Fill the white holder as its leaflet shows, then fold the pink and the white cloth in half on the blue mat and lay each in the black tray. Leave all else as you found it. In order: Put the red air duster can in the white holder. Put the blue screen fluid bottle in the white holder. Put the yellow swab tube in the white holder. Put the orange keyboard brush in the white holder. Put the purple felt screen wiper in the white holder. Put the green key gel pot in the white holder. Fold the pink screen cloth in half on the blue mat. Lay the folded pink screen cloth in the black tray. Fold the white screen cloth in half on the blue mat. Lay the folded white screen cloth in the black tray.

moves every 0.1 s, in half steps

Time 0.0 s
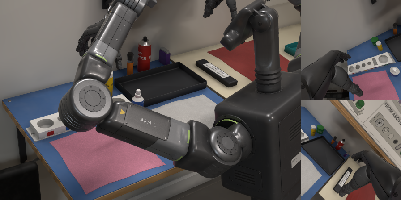C532 R566647621500600500425500566096t515488623i521606624m504606625r487607622l472604602e648640627 L476650548500600500575500434096t515512623i521394624m504394625r487393622l472396602e474635463

R501498498 L501498498
B497503501
B488510502
B476520504
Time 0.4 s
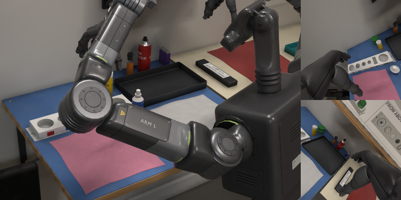C532 R566648618500600499425501566096t515488623i521606624m504606625r487607622l472604602e648640624 L477651545500600499575499434096t515512623i521394624m504394625r487393622l472396602e474635460

B465529505
B458535506
B455538507
B457537507
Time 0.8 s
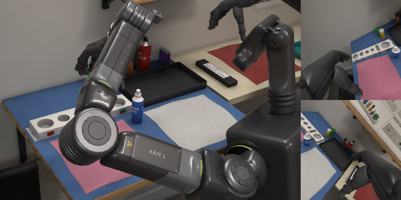C532 R568646592500600500423500564096t515488623i521606624m504606625r487607622l472604602e650639603 L480650517500600500576500436096t515512623i521394624m504394625r487393622l472396602e478635436

B462533506
B469526505
B480517504
B492507502
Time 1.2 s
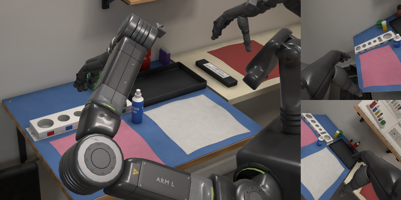C532 R569646576500600500423500563096t515488623i521606624m504606625r487607622l472604602e650640587 L481650500500600501577500437096t515512623i521394624m504394625r487393622l472396602e482635417

hold
hold
hold
hold
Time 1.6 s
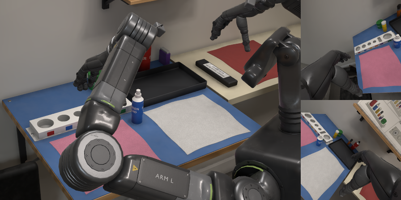C532 R568647578500600499423500563096t515488623i521606624m504606625r487607622l472604602e650640587 L481650502500600500577500436096t515512623i521394624m504394625r487393622l472396602e482635417

hold
hold
hold
hold
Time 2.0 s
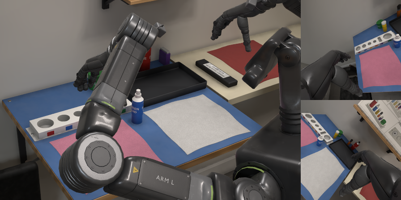C532 R569647577500600500423500563096t515488623i521606624m504606625r487607622l472604602e650640586 L481650501500600500577500437096t515512623i521394624m504394625r487393622l472396602e482635416

hold
Ri501500500r500492501l500499501
Ri502500500m501500500r500462496l502480507
Rm502500500r502438471l505448498
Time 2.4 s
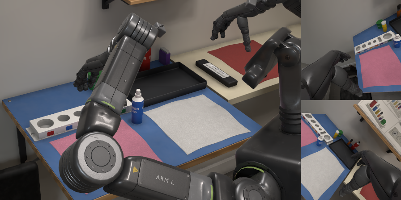C532 R569647577500600500423500563096t515488623i523605624m505606625r487579621l473591608e650640586 L481650502500600500577500437096t515512623i521394624m504394625r487393622l472396602e482635416

Ri502500500m502500500r502448450l507438471
Rr503476452l505461452
Rl502488464
Rl500501484
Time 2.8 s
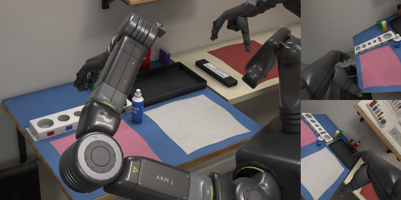C532 R569647577500600500423500563096t515488623i524605624m506606625r490540568l479538563e650640586 L481650502500600500577500437096t515512623i521394624m504394625r487393622l472396602e482635416

Rr500500498
R499506504499502502500t500505501i500491501m500494500r500500499l500500497 L490502495503500497500
R493522519496506507500t500511501i500486501m500489500 L471512492509502493500
R484544538494512514500t500511501i500488500m500488500 L444524487515506487500
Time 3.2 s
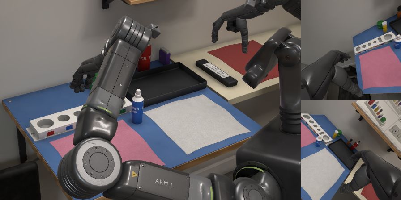C532 R567650580497600498424499565085t515496624i524594626m506598625r490540566l478539560e651641587 L478652501503600503577500436096t515512623i521394624m504394625r487393622l472396602e481637414

R474558553491518519500t500506500i500496500m500495500 L423536485520508482500
R466564564488522524500t500505500i500499500m500495500 L408542483525508478500
R462564571487522527500t500505500i500497500m500498500 L401546481526508476500
R459566574486524529500t500515501i499492501m500493500r500500498l501501498 L400546479526508476500
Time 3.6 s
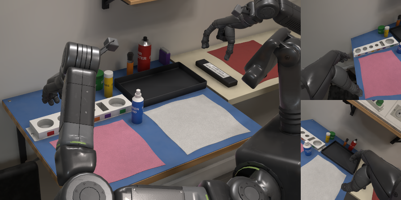C532 R560663593480598491435493576072t515503624i524589625m506592625r490540566l478539560e656651588 L460660499519596518573499431096t515512623i521394624m504394625r487393622l472396602e479650405

R457566575487524529500t500504500i500499500m500498500r499500500l501500500 L405546482525508478500
R458570572487524529500t500497500i500503500r500500501 L418538484522508481500e499534484
R460574570487522527500m500502500r500500501l500500501 L436530487516506485500
R461576567489522526500 L462516490512502490500
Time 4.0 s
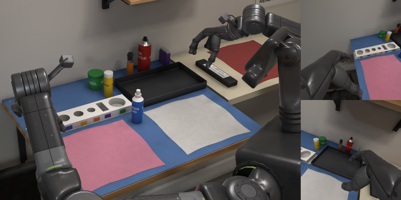C532 R551677607461591487449491586072t515504625i524590626m506591625r490540566l479539560e658658589 L445667496532590530569499428096t515512623i521394624m504394625r487393622l472396602e479658401

R460576570489522526500 L484508496
R458566572489522526500e486514508
R454552580487524527500e476508511
R452530585487524529500e462502513
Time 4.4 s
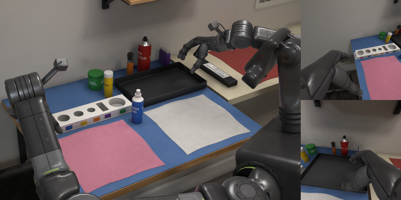C532 R541689622444582487465491593073t515503625i524591626m506591625r490540566l479539560e656662590 L444668496533589531569500428096t515512623i521394624m504394625r487393622l472396602e479659401

R448508588486524529500
R446486588487524529500
R446476588487524529500
R444466587487524527500
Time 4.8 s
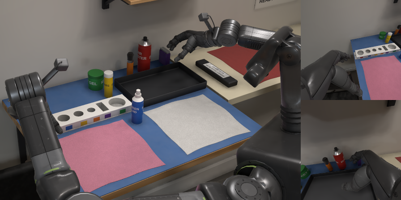C532 R530687640428569490481495598073t515503625i524591626m506591625r490540566l479539560e646662593 L444668496533589531569500428096t515512623i521394624m504394625r487393622l472396602e479658401

R446462580487522527500e427492515
R452466566490520522500
R459474547494514516500
R472480527496508509500
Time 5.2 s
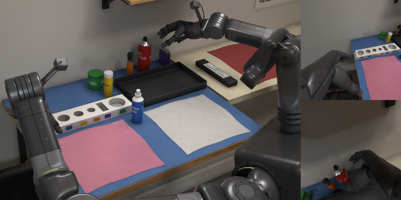C532 R521682652419558494492500600073t515503625i524591626m506591625r490540566l479539560e634661595 L444668496533589531569500428096t515512623i521394624m504394625r487393622l472396602e479659401

R488490510499504504500
R499494502
hold
hold
hold
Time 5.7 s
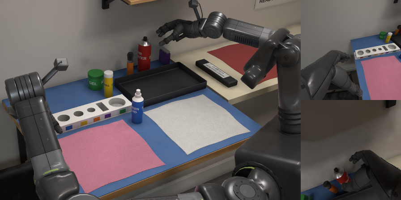C532 R520681653418557495494500600073t515503625i524591626m506591625r490540566l479539560e632661595 L444668496533589531569500428096t515512623i521394624m504394625r487393622l472396602e479659401

hold
R501494498 L503496497
hold
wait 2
R484510496t500502500i500498500m500497500 L502498499
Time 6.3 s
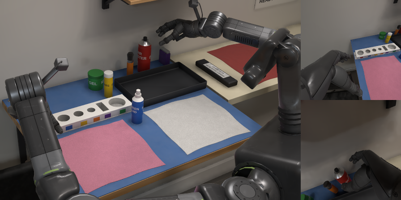C532 R520681653418557495493500600073t515503625i524591626m506591625r490540566l479539560e632661595 L444668496533589531569500428096t515512623i521394624m504394625r487393622l472396602e479659401

R465522493t500504500i500496500m500495500
R450532494m500495500
R451534495t500504500i500496500m500496500
R455530496t500503500i500496500m500497500
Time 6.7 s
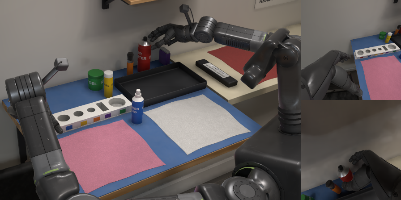C532 R512687653418558495493500600064t515507625i524586626m506586625r490540566l479539560e624663596 L444668496533589531569500428096t515512623i521394624m504394625r487393622l472396602e479659401

R461524495t500504500i500498500m500497500
R476512496t501517499i499492500m500491499r500500497l500500498
Rt500501500i500499500m500499500r500500499l501500500
R502498499i500501500m500503500r500500501l500500501
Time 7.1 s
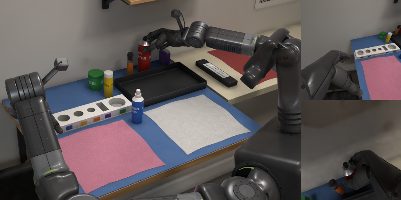C532 R506690652418558495493500600047t516517624i523580626m506579625r490540564l479539559e619665596 L444668496533589531569500428096t515512623i521394624m504394625r487393622l472396602e479659401

Rt499492500l500500501
hold
R501498498t500499500
Rt500503500i500498500m500497500
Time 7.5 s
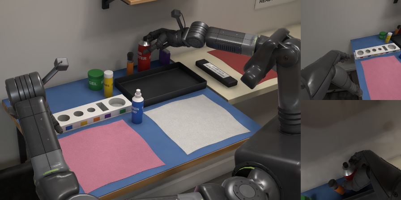C532 R506690652418557495493500600059t515510625i523583626m506584625r490540566l479539560e619665596 L444668496533589531569500428096t515512623i521394624m504394625r487393622l472396602e479659401

Rt500506500i500496500m500495500
R499498498t500505500i500496500
Rt500504500i500495500m500495500
Rt500504500i500495500m500495500
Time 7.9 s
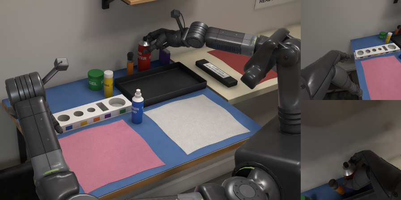C532 R506690652418558495493500600047t515515625i523578626m506578625r490540566l479539560e618665595 L444668496533589531569500428096t515512623i521394624m504394625r487393622l472396602e479659401

R502498499t500504500i500495500m500495500
Rt500504500i500494500m501500500
Rt500502500i500498500m500499500
Rt500509499i500496499m500496499r500500498l500500498
Rt501516497i499493498m500492498r500500497l501500497
R501494498t501518496i499492498m500491497r500500497
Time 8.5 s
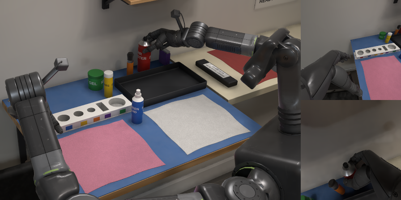C532 R506691652418557495493500600043t515518625i524575625m506576625r490540564l479539558e618665595 L444668496533589531569500428096t515512623i521394624m504394625r487393622l472396602e479659401

R505476494t501518496i499490498m500490497r500500497l501501497
R507456488m500490498r500500497e506478498
R514444463r500500497l500500498e523474500
R523448435500498500500r500500497l500500498e541474499
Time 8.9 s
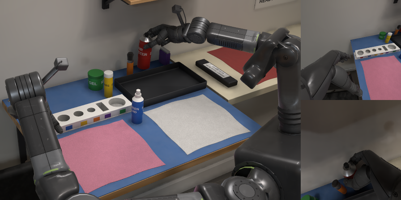C532 R507684649418557495493500600042t515518624i524574625m507576625r490540561l479540555e621661595 L444668496533589531569500428096t515512623i521394624m504394625r487393622l472396602e479659401

R530456408500496500500
R530460394498494501500t502518497r500501497l500501498
R521468386498492501500
R512468382500490500500
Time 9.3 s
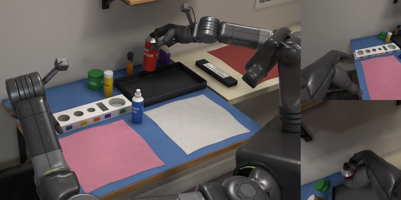C532 R512677630418557492491500600042t515518624i524574625m507575625r490541558l479541553e631659595 L444668496533589531569500428096t515512623i521394624m504394625r487393622l472396602e479659400

R495470381500490500500r499501499l500501499e508484498
R478470386500488500500e483482499
R454470392500486500500e456478498
R438470401500484500500t503518497m499491498r500501499l500501499e434476496
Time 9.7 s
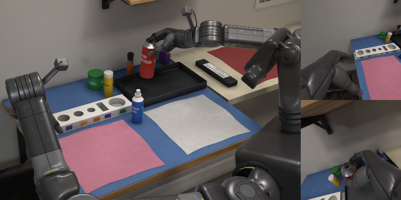C532 R508671608419557486483500599042t515518624i524574625m507575625r490542557l478541552e629656595 L444668496533589531569500428096t515512623i521394624m504394625r487393622l472396602e479659401

R422474410500486500500e417476493
R412482419499486498500e409480489
R406486427500486500500e401484483
R407492429500488500500e400488477
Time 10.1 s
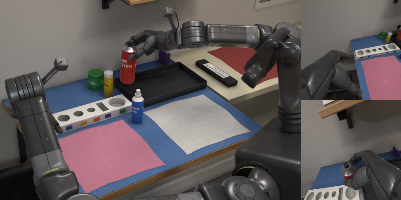C532 R491668591421558479474500596042t516518624i524574625m506575625r490542556l478542551e612651593 L444668496533589531569500428096t515512623i521394624m504394625r487393622l472396602e479659401

R407502429501490502500e400494472
R406508427501492502500e403500468
R407514429500492500500e401502460
R406516427498494501500t501519497i499491499r500501500e401508454
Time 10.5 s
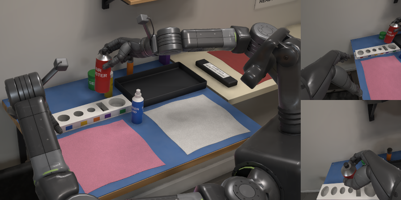C532 R471670577423558473467500595042t516518624i524574625m506575625r490542556l478542551e593650586 L444668496533589531569500428096t515512623i521394624m504394625r487393622l472396602e479659401

R407516429498494501500e403510447
R407516429501496502500e403512438
R407514431501496502500e405514430
R408514433501494502500e407518423
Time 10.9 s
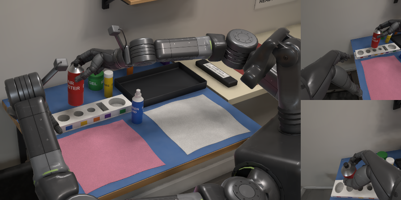C532 R452674562424558470464500593042t516518625i524574626m506575625r490543556l478542551e574652575 L444668496533589531569500428096t515512623i521394624m504394625r487393622l472396602e479659401

R410516434e413520415
R416524439500496500500e420526411
R437526454500496500500e439526424
R460528470t500518496
